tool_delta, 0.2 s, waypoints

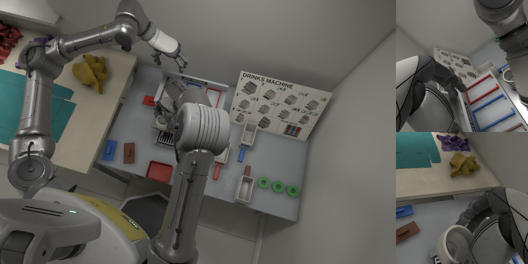R -144 968 390, -21 93 -30, -59 12 80, 51, tips 13 16 134, 26 83 135, 7 84 135, -11 47 60. L -107 812 548, 0 100 0, -97 0 23, 73, tips 11 -6 134, 26 -96 136, 7 -96 135, -11 -44 71. Base. Camera 1271, 0 94 33, 100 0 0

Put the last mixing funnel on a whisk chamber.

R493518504500486486485t500515498i499492499m500493499r500499500 L500500500t500500500i500499500m500499500r500500500 B500500500
